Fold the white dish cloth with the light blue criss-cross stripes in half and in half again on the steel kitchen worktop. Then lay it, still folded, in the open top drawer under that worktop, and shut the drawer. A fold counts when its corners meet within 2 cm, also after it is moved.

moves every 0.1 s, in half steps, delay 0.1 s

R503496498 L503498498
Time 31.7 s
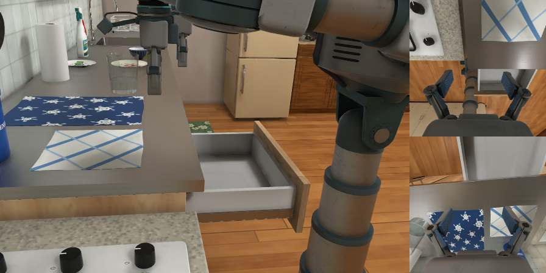C523 R481550505501600500511500401096e541470553 L472546425500600500489500599096e503497351

R502496499
R497496504500500504500
R490496510500498509500
R481494520501496513500e511504508
R474492528501496518500e517504511
R468490536501496522500e522510515
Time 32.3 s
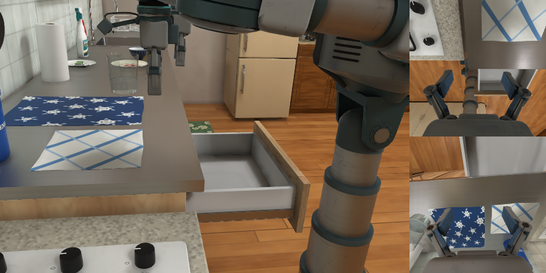C523 R478549509493600500513501401096e544471555 L472547425500600500489500599096e503497351

R461490545503494526500e524516519
R455488550503490530500e528520521
R450486555506488536500e530524522
R450484558508486539500e534530524
R448480559511484540500e534534524
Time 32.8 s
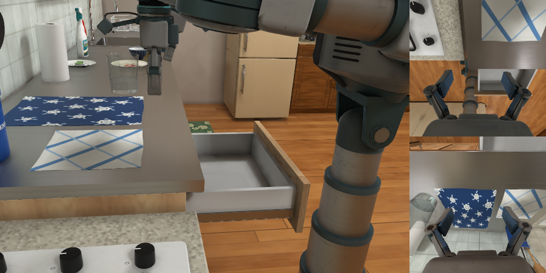C523 R464547524463593501522510403096e553477561 L472547425500600500489500599096e503497351

R446478560513480543500e531542524
R448480554515476544500e529550523
R446480544521474546500e524558523
R447480532523470546500e516566521
R447480516526466547500e510570517
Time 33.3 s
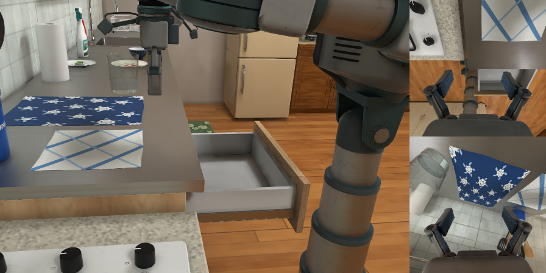C523 R448542538429570500535536413096e561490567 L472546425500600500489500599096e503497351

R448480497532462549500e501576513
R450480475536460549500e489578509
R450476452539456549500e477574504
R449470428543450552500e466576496
R446460407549444560500e451576490
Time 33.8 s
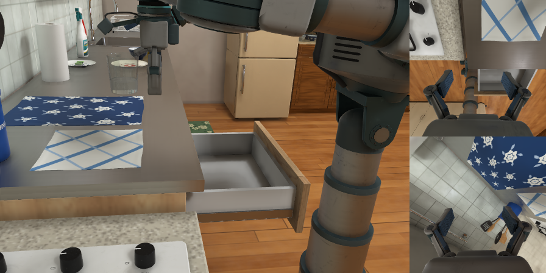C523 R434537530408535483538577450096e558510569 L472547425500600500489500599096e503498351

R448454389557440569500e437568482
R457456366563434572500
R475472352567432571500
R490488346571432570500
R508512345574430567500
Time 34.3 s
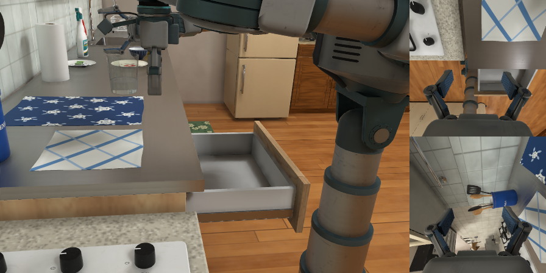C523 R423530500418503442496599510096e538523562 L472546425500600500489500599096e503497351

R520532351573428562500 L503496498
R531552366576428558500
R535568389578430553500
R536574416577432549500
R532576446576434542500e431468442
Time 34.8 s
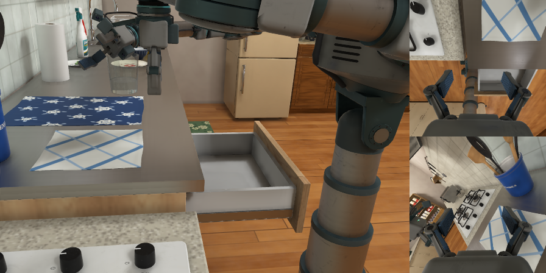C523 R429544465466526410429556543096e517523548 L472546425500600500489500599096e503497351

R524572473575438536500
R513560499574442530500
R506550519571448525500
R499536535566456520500
R495520544562462516500
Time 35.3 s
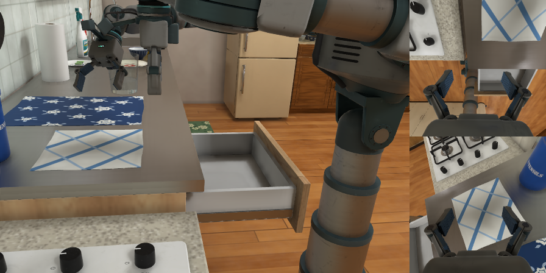C523 R432562464498576435401509514096e504512535 L472546425500600500489500599096e503497351

R491506546554468511500
R489496545548476508500
R490492540541482507500
R493488533532486505500
R496488523523490504500
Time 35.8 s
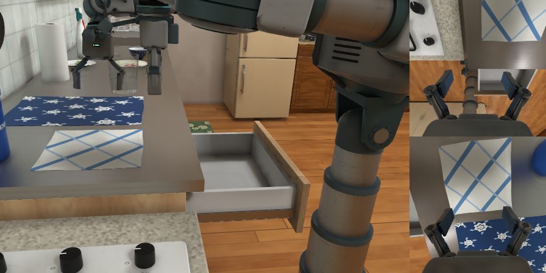C523 R429563476502597474400500490096e499504527 L472546425500600500489500599096e503497351

R498490513513494502500
hold
R502496499502500499500
R503496498
hold
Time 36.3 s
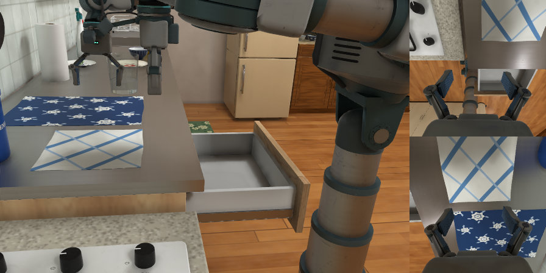C523 R428562479503598483401500486096e498503525 L472546425500600500489500599096e503497351

hold
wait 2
R505494497
R507492496
hold
hold
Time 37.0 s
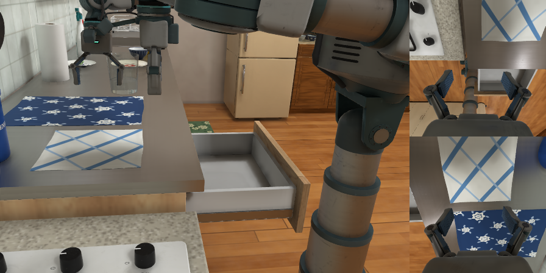C523 R429561479503598483401500486096e498502525 L472546425500600500489500599096e503497351

hold
R503500498500500500495 L494504497502490499495
R503502498500500500488 L485510497502478499488
R501506497 L478514498503470498500
R501506497501500502493 L475516500503466498490
R503506498 L474518498503464498500
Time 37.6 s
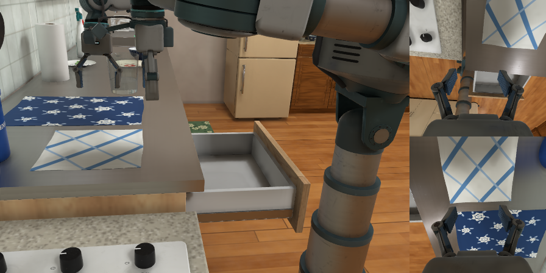C523 R429563479503598483401500486082e498503525 L468549425501600502471499596082e502500353

R504506500500500500492 L474518498503462498492
R503508498 L475518500503462498500
R503506498500500500493 L473518501504464500493
R503506498e495500491 L472518499504464500500
R503506498500500500492 L474518498503464498492
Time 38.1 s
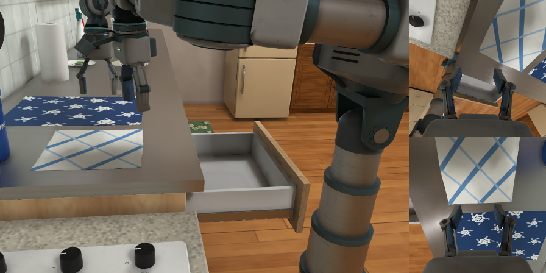C523 R429566479503598483401500486062e498504525 L459556426502600506437497578062e501503355

R503506498 L474516498503464498500
R503506498500500500492 L474516498503464498493
R503506498 L474518498503464498500
R503506498500500500493 L474518498504464500493
R503506498 L474518498504464500500
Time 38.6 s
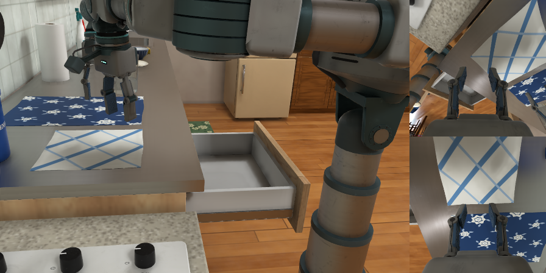C523 R429568479503598483401500486045e498505525 L451561426503599510416497555046e500507358

R503508498 L474520498503464498500
R503512498 L475524500503464498500
R502516499 L475530500503462498500
R502522499 L476534497504462500500
R503524498501500502497 L477538499504464500497
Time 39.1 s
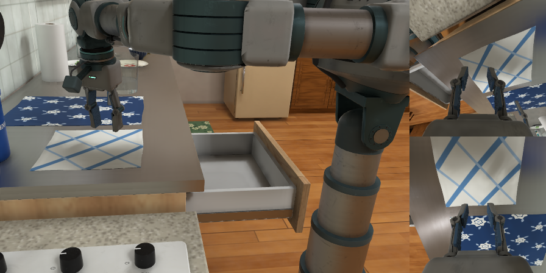C523 R429573479503598483401500486040e498507525 L443568426501599514402498522040e500512362

R503524498 L477540499503464498500
R503524498 L478540498503464498500
R503520498 L481534499503470498500
R503514498 L485526497503476501500
R503506498 L492512498501486502500
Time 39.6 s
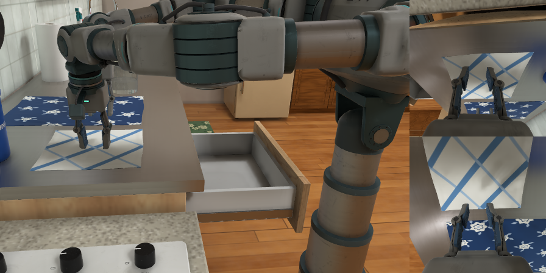C523 R429580479502599483401500486037e497510525 L436580427498599517401500489037e500518367

R503500498
L504496500
hold
hold
hold
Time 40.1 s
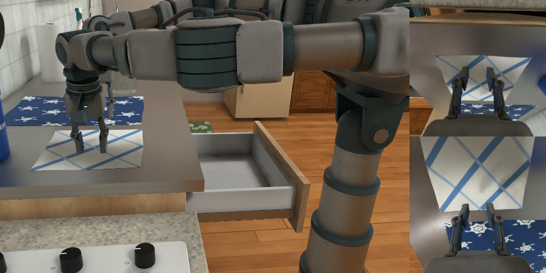C523 R429581479502599483401500486037e497511525 L436581427498599517401500487037e500519368

L505494497
L507492496
L507494496
hold
hold
R502500499 L501500497
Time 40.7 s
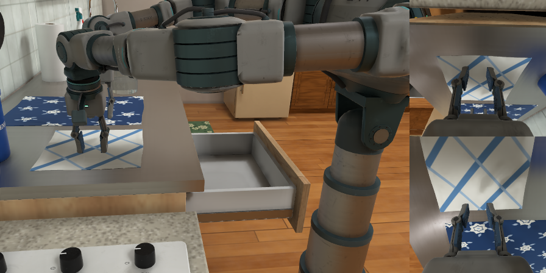C523 R429581479502599483401500486037e497511524 L436580426497599517401500487037e500518367

R498514501500502500500 L496512500
R493530504500504500500 L489524501502502499500
R491536505 L488530502
R493532504498502501500 L488526502
R498520501 L496516500
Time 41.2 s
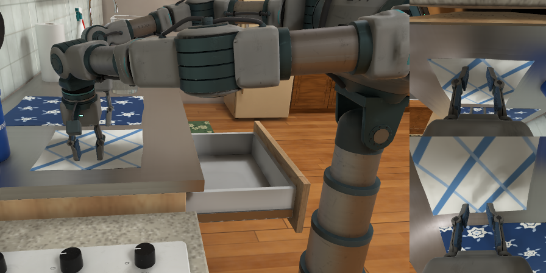C523 R426589480502598482401500489037e496515522 L432588427499598517401501488037e501522374

R502508499501502502500 L502508499
R503502496 L505502497
R503500496 L506502499
R503502498 L504502500
R503502498 L504502500
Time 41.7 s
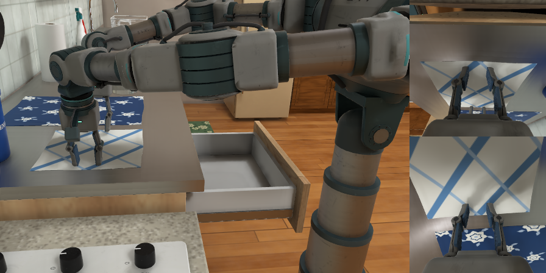C523 R426591480501598483401499489037e496516522 L432589428498598517401501488037e501523376

R503502498 L506502499
R503502498 L505502497
L505502497500502500500
hold
hold
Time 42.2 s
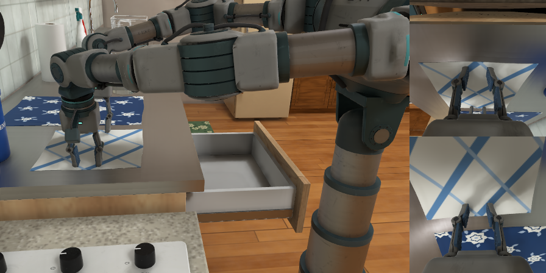C523 R426592480501598483401499489037e496516521 L432590428498599517401500489038e501524376

R503502498500500500494 L505500497502500499490
R506502499 L508502498502500499490
R508502498500500500488 L511502499500500500490
R508502498 L512502500500500500492
R508502498498500501490 L511504499500500500490
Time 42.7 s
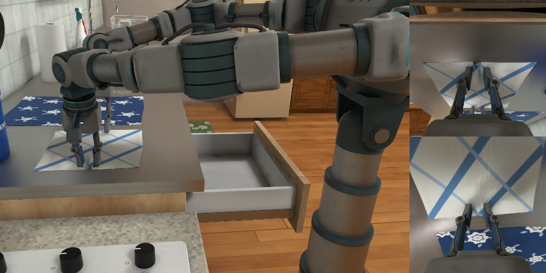C523 R428592480502599483401500489021e496516522 L434590428498598517401500489018e501524375

R509502500 L511504499
R509502500501500502492 L511502499502498499493
R509502500 L513502499501500497493
R509502500 L512502498
R509502500500500500495 L512502498500500500495
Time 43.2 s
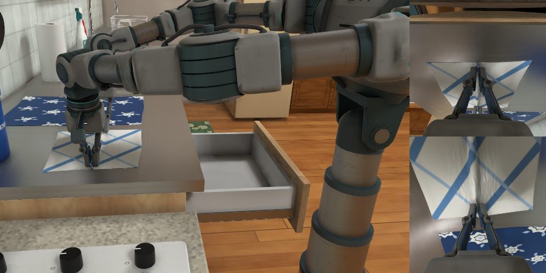C523 R430592480501599483401499489004e497516524 L435590428498598518401500489003e501524372

R511502499 L513504499
R509502500
L508502498
hold
hold
R506494499499500498500 L508494498
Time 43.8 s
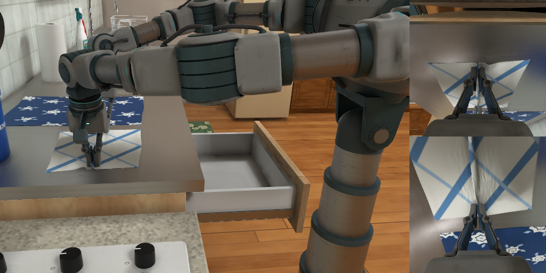C523 R430592480501599483401499489002e498516525 L436590428498598518401500488002e501524371

R506484499 L508484498
R504474500 L505474497
R505464497 L506466494
R510454492500498504500 L511454491499500503500
R516442487499498507500 L516442487499500507500
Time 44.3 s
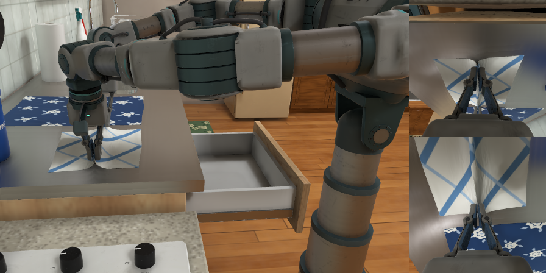C523 R431585480500598482401498489002e499513527 L437583428497598517401499488002e500520367

R523428480499500510500 L522428478499500510500
R529420475498500513500 L528422473498498513500
R536422466499498514500 L536424466499498514500
R540432462499498514500 L540434462499500514500
R546442456499500514500e517470518 L546442456498500513500
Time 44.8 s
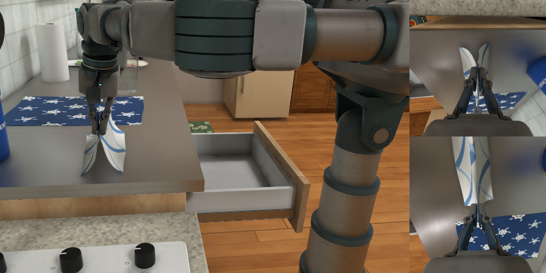C523 R440565471487597481402484488002e504504535 L446563419483597516402485488002e502508348

R552450453496500514500 L550448454498498513500
R547458458497498511500 L547456458500498512500
R538464465499498510500 L538464465499500510500
R522480478 L522480478
L507492492498500501500
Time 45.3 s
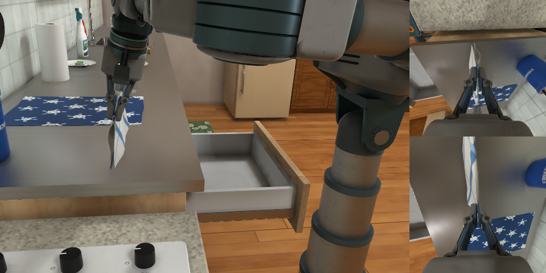C523 R449556462478596480404476488002e507498537 L455554411474596515404476487002e508502333

R502498499
hold
hold
hold
hold
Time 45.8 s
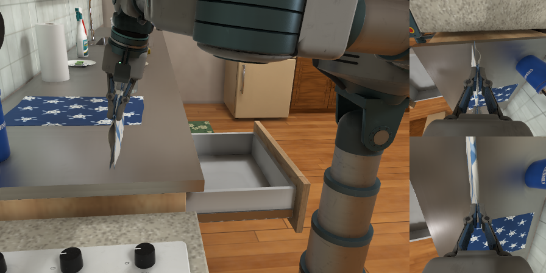C523 R448556463479596480404476488002e507498538 L454555411475596514404476487002e508502334

hold
hold
R502496499499500503500
hold
hold
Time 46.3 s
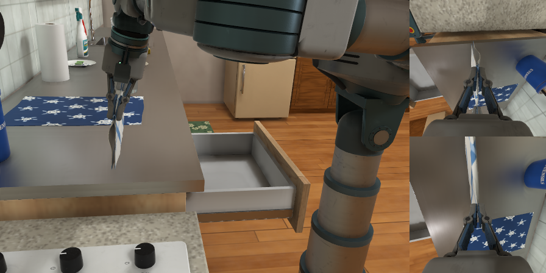C523 R448556463478595479404475488002e507498538 L454555411475596514404476487002e508502334

hold
hold
hold
hold
hold
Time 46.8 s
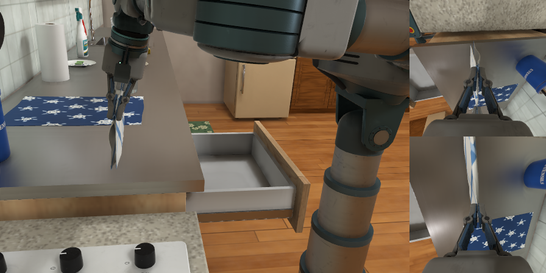C523 R448556463478595479404475488002e507498538 L454555411475596514404476487002e508502334

hold
hold
hold
hold
hold
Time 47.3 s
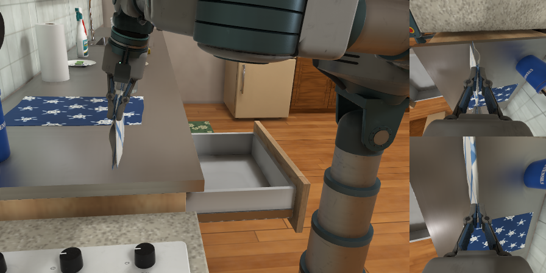C523 R448556463478595479404475488002e507498538 L454555411475596514404476487002e508502334

hold
R504498495 L503496501
R503498494
L503496501
hold
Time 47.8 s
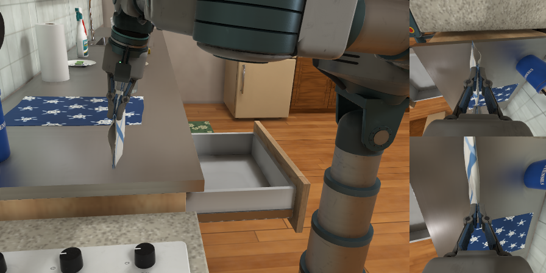C523 R448557462478595480404475488002e507498538 L454555412475596514404476487002e508502334

L502498499
hold
hold
hold
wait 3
R503496496 L503496496 B500499500
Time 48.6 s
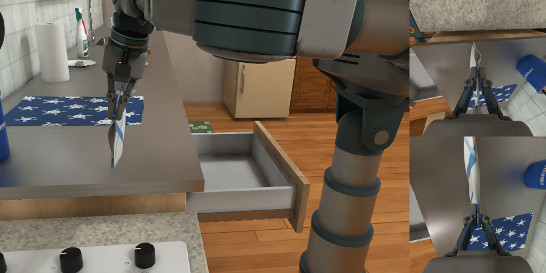C523 R448557462478595479404475488002e507498538 L454555412475596514404476487002e508502334

R502496495 L501496493 B499498500
R501496493 L501496493 B499497500
R501496490 L502498492 B498496500
R500496488500500500500 L501498490 B498495500
R499496489 L499498489 B497495500
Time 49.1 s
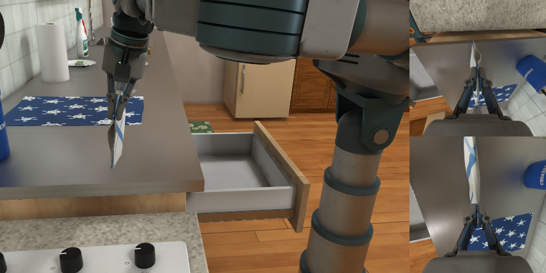C523 R448556462478595480404475488002e506498538 L454555411475596514404476487002e509502335

R498496488 L498496488 B497494500
R498498485 L497496483 B497493500
R499498482 L497496481 B497492500
R497498481 L497498481 B496491500
R496496480 L497498481 B495491500
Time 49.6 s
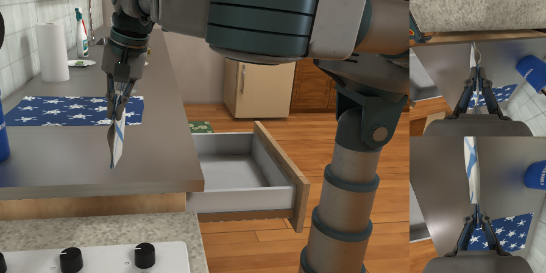C523 R448557462478595480404475488002e505498539 L454555411475596514404476487002e511503336

R497496479 L496496480 B495490500
R496496477 L496496477 B495489500
R495496475 L495496475 B495488500
R494498476 L494496476 B495488500
R494498476 L493496474e506498490 B494487500
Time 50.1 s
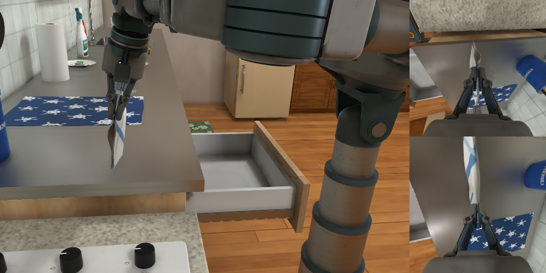C523 R448557462478595480404476488002e504498539 L454555411475596514404476487002e515503339

R494496473 L493498472e508498486 B494487500
R495496471 L493496472 B494486500
R495498471 L494498473 B494486500
R492496470 L492498473 B493486500
R491496471 L492496470 B493485500
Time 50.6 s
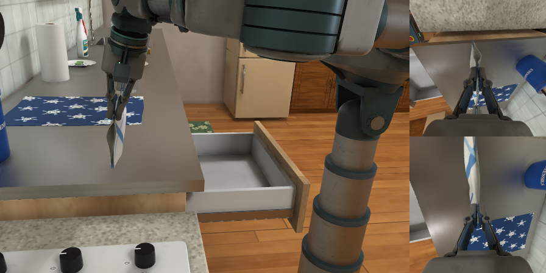C523 R448557462478595480404476488002e503497540 L454555411475596514404476487002e520503343

R492496470 L493496467 B493485500
R494496469 L492496470 B493485500
R492496470 L491498471 B493485500
R493496467 L491498468 B493484500
R492498470 L491498468 B493484500
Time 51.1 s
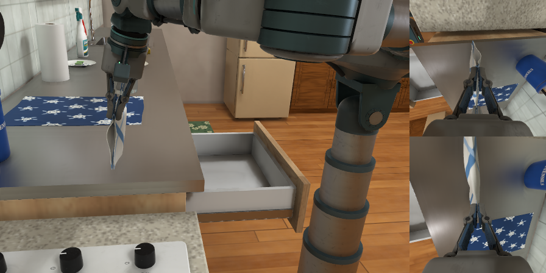C523 R448556462478596480404476488002e502497540 L454555411475596515404476487002e526504348

R492498470 L492496470 B493484500
R492496470 L492496470 B493484500
R492496470 L492496470 B493485500
R493496472 L493496472 B493485500
R494496469 L493496472 B493485500
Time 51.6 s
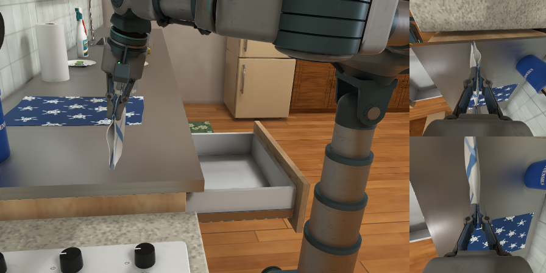C523 R448556462478596480404476488002e503498540 L454555412475596514404477487002e531504354

R494496469 L492496470 B493485500
R493496474 L492496473 B493486500
R493496474 L493496474 B494486500
R494496473 L493496474 B494486500
R495498475 L493498474 B494487500
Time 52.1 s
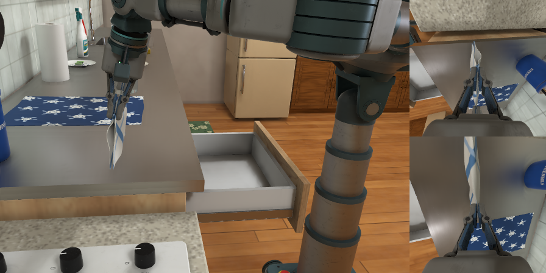C523 R448556462478596480404476488002e504498540 L454555412475596515404476487002e535505360

R495498478 L494498476 B494488500
R495496478 L495496478 B495488500
R495496478 L496496480 B495488500
R497498481 L495496482 B495489500
R496498484 L496496484 B495490500
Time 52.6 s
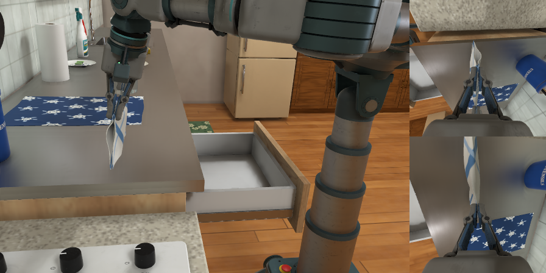C523 R448557462478596480404476488002e506499539 L454555412475596515404476487002e538506365

R496496484 L497496483 B496491500
R498496485 L497496483 B496492500
R498496488 L497498486 B497493500
R498496488 L498498488 B497493500
R499496489 L499496489 B497494500
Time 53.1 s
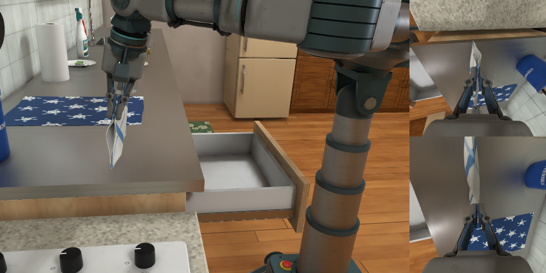C523 R448556462478595480404475488002e507500538 L454555412475596515404476487002e540506369

R501498493 L499496494 B498495500
R500496496 L500496496 B498496500
R500496496 L500498496 B498496501
L501496497
R503496501 B500498500
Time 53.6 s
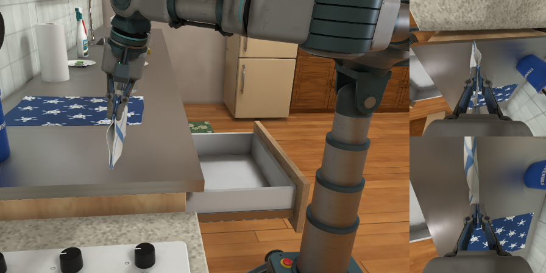C523 R448556462478595480404475488002e508500538 L454555412475596514404476487002e542506371

L503496501
R503498501
hold
hold
hold
hold
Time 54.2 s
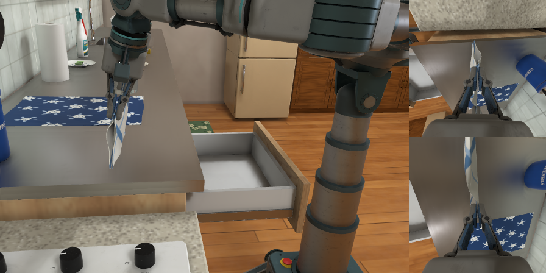C523 R448556462478595480404475488002e508500538 L454555412475596514404476487002e541506372

hold
hold
hold
hold
R503500505 L504500503
R506506506 L507504501499500503500
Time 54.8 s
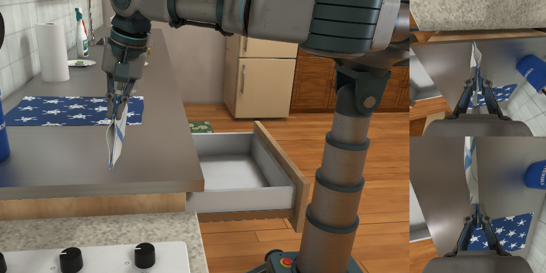C523 R448556462478595480404475488002e508500538 L454555412475596514404476487002e541506371

R515516506499500503500 L518514499498500505500
R528524505498500508500 L530524500499502510500
R547530506497500511500 L548530503500502512500
R564532508499500510500 L564530508500500512500
R574530509498500508500 L572528510499500510500
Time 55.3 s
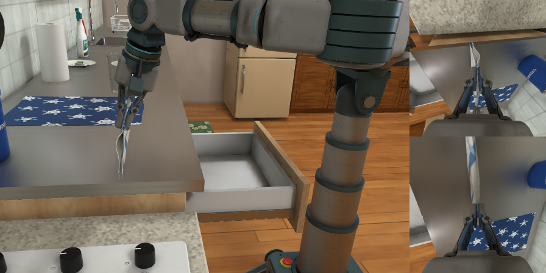C523 R457564463471593479406468488002e507501546 L464563412467593513406468488002e550510363

R577530512498498508500 L575528511499500507500
R576532513499498510500 L575532511499500510500
R571538513499500514500 L573538512499500514500
R570544511498500517500 L570542511498500517500
R569548512497500520500 L569546512497500520500
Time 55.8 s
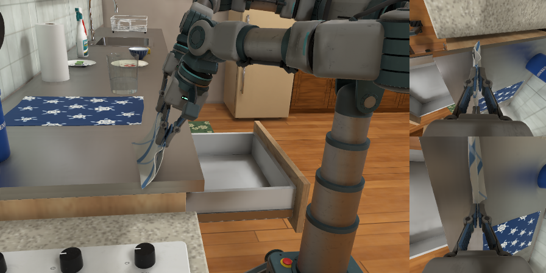C523 R475573466461589477410458488002e508503554 L481572414457589512410458488002e565515353

R567550513496500523500 L569550512496500523500
R566550512496500523500 L566548512497500524500
R560544510497500520500 L560542510497502520500
R552538508497500515510e499534482 L553536509499502514500e530518492
R541528507499500510505 L541526507499500510500
